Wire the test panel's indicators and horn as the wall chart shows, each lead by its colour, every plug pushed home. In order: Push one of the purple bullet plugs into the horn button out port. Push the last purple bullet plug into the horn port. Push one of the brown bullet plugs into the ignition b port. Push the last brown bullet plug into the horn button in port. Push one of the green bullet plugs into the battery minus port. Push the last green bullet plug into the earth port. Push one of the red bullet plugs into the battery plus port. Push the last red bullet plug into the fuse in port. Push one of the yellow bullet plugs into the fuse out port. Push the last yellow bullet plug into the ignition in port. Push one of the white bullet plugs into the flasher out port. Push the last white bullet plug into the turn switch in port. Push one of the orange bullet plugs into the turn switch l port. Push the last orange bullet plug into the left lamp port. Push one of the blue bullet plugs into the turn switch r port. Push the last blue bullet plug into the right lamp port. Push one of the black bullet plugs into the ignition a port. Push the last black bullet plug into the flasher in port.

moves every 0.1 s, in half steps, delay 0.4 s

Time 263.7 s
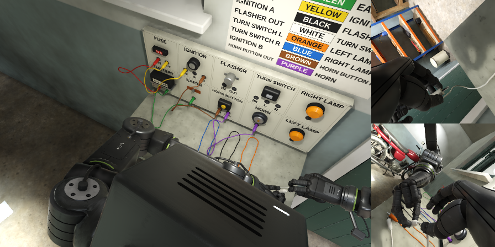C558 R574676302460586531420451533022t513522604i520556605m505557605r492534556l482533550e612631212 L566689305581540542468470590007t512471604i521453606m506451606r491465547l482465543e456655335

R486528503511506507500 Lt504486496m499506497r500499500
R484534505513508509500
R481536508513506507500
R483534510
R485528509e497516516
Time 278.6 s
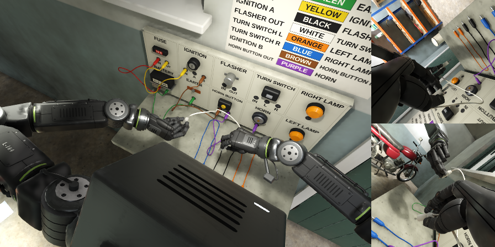C558 R525672336460587531420451534004t512530605i520547605m505546605r491536547l482535543e601635255 L492656348580524556450476583007t513473605i520453606m505453605r491464547l482465543e380615318

hold
hold
Lt501485495i499508497
hold
hold
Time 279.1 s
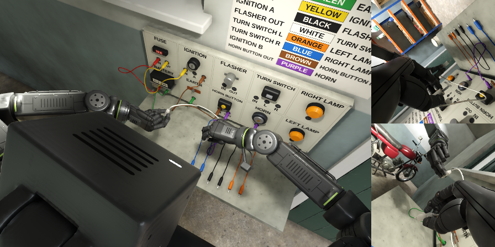C558 R511672344461587531419452534004t513530605i520547605m505546605r491536547l482535543e587636261 L477656356580524555450476583007t513473605i520453606m505453605r491464547l482465543e366616326

hold
hold
hold
hold
hold
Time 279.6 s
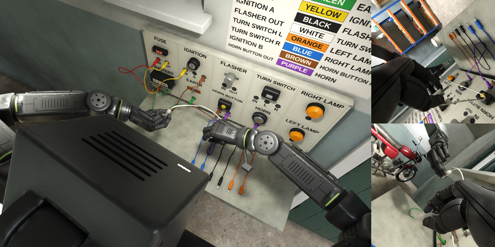C558 R511672343461587531420451534004t513530605i520547605m505546605r491536547l482535543e587636262 L478656356580524555450476583007t513473605i520454606m505453605r491464547l482465543e366615326

hold
hold
R507490507503498494500
R512482517509494483500
R512478525517488466500
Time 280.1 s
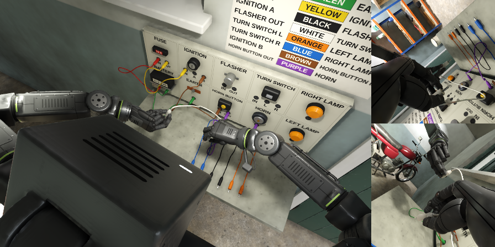C558 R512672343461587531420451534004t513530605i520547605m505546605r491536547l482535543e587636261 L478656356580524555450476583007t513473605i520454606m505453605r491464547l482465543e366615326

R512478525524484452500
R510480523531482441500
R508482519532480437500t500510497e494420541
R508484517532480435500t500511496i498494498
R508486517532478435500t501512496m500495498
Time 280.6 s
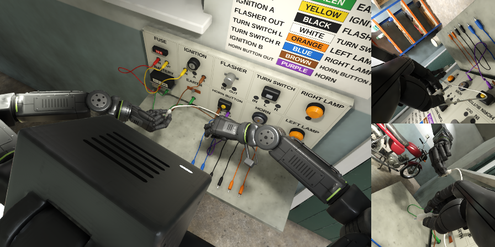C558 R514669347469589535413459528004t513530605i520547605m505546605r491536547l482535543e587632264 L478656356580524555450476583007t513473605i520454606m505453605r491464547l482465543e366615326

R510486517532478435500t501513496i498493498
R510488517532478437500
R510488517532480437500m500494497
R510490517532480437500
R510492519532480435500
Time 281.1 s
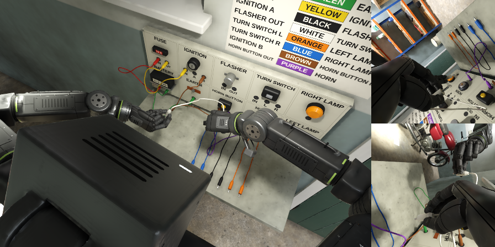C558 R516666352503584553400499508004t512530604i520547605m505546605r491536547l482535543e586617272 L478656356580524555450476583007t513473605i520454606m505453605r491464547l482465543e366615326

R512494521532478435500
R512494521532478435500
R514496521532480437500
R516496521532480437500
R516498521532480437500
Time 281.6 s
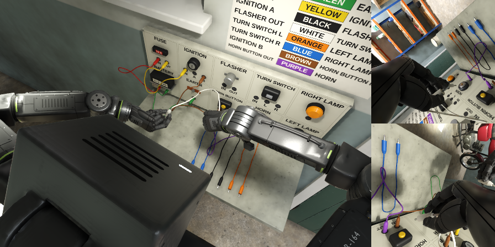C558 R519664357528562574410544498004t512530605i520547605m506546605r491536547l482535543e582608278 L478656356580524555450476583007t513473605i520454606m505453605r491464547l482465543e366615326

R518498524532478437500
R521500528532480437500
R526500538529480443500e476496522
R530502545526484451500
R530502547517490466500
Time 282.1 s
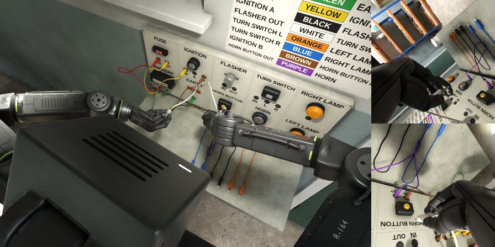C558 R523662363536526589439580501004t512530605i520547605m506546605r491536547l482535543e576606284 L478656356580524555450476583007t513473605i520454606m505453605r491464547l482465543e366615326

R526504540
R518504524
hold
Rt501509497i499495498m499496498
R502498498
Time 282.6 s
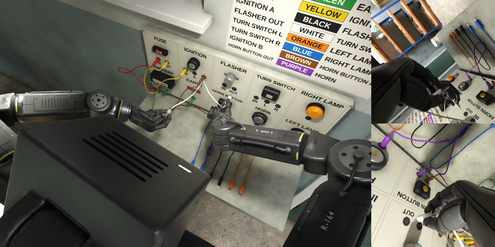C558 R528662372529497596470595512004t512530605i520547605m506546605r491536547l482535543e572606288 L478656356580524555450476583007t513473605i520454606m505453605r491464547l482465543e366616326

hold
hold
R501498506498502502500
R503496512496504502500
R503496514
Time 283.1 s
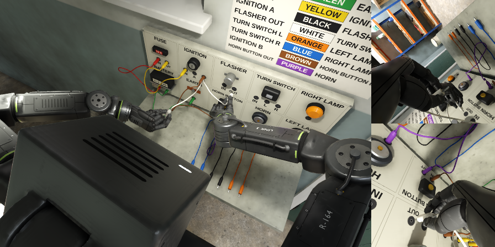C558 R530662375529496596472595512004t512530605i520547605m505546605r491536547l482535543e571606289 L478656356580524555450476583007t513473605i520454606m505453605r491464547l482465543e366616326

R503498510
R505498508500502500500
R507498507
R509498509
R509500509
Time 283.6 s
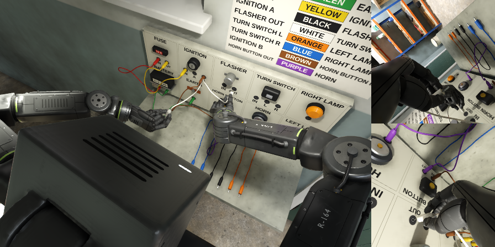C558 R530662377531498595471595511004t512530605i520547605m505546605r491536547l482535543e570606290 L478656356580524555450476583007t513473605i520454606m505453605r491464547l482465543e366616326

hold
Rt502512496m500495497
Rt502513495m500494497
Rt502514495
Ri499494498
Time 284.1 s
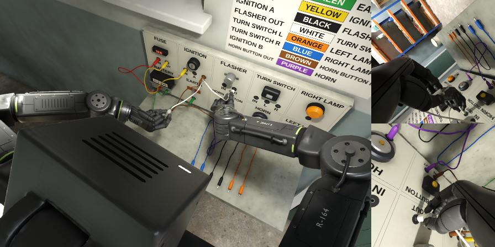C558 R531662379531498595471595511004t512530605i520547605m505546605r491536547l482535543e569606290 L478656356580524555450476583007t513473605i520454606m505453605r491464547l482465543e366616326

hold
R504496504t502518493i498492497m499491496 Li498509496m500505497
R507496507t503520493i498491497
R509496509t503520492
R511496511i498491496
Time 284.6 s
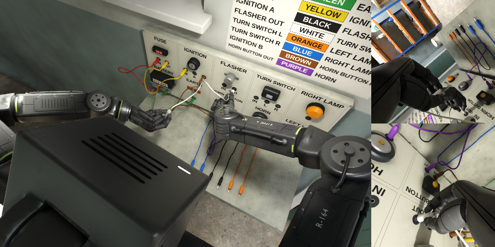C558 R531662379531499595471595511004t512531604i520547605m505546605r491536547l482535543e569606290 L478656356580524555450476583007t513473605i520454606m505453605r491464547l482465543e366616326

R511496511
R511498515
R514498517
R514500519
R514500519
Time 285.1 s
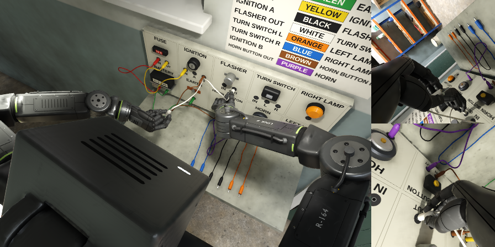C558 R532662380531499595471595511000t512534604i521548606m504543604r491536547l482535543e569606291 L478656356580524555450476583007t513472605i521454605m506452605r491464547l482465543e366616326

hold
R511500515
hold
hold
hold
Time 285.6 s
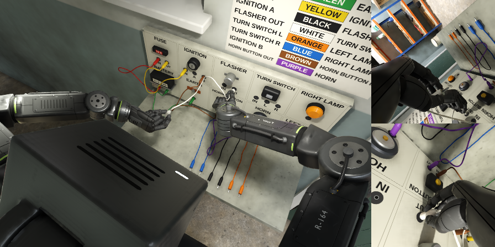C558 R532662381531499595471595511000t511535603i522549605m504541603r491536547l482535543e569606291 L478656355580524555450476583007t513472605i521454605m506452605r491464547l482465543e366616326

hold
R509496511
R511494511 Lt503485495m499506498
R511494513
R511496515
R511496515
R511498515
hold
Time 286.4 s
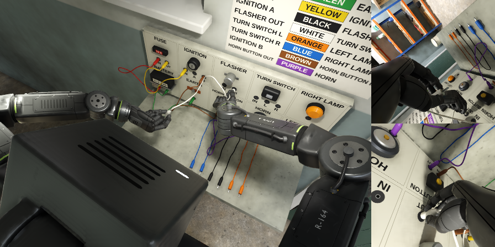C558 R533661382531499595471595511000t511535603i522550605m504541603r491536547l482535543e569606291 L478656355580524555450476583007t513472605i521454605m506452605r491464547l482465543e366616326

R509498513
hold
hold
hold
hold
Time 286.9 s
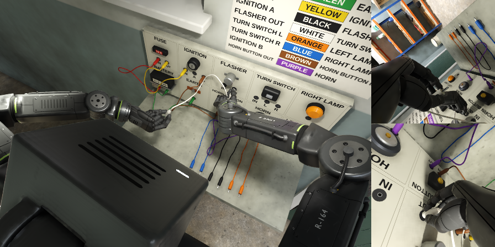C558 R533661383531499595471595511000t512536603i522550606m504541603r491536547l482535543e569605291 L478656355580524555450476583007t513473605i521454605m505452605r491464547l482465543e366616326

hold
R504498504m500496498
R500498496t502509496i497491497m500500499r500500501l500500501
Rt501497500i499499499m501508502r500499503l500499503
Rt500488502i498504500m501515503r500498507l501498506
Rt500487502i498506500m501516503r500499505l500499504
Rt500488502m501514502r500499504
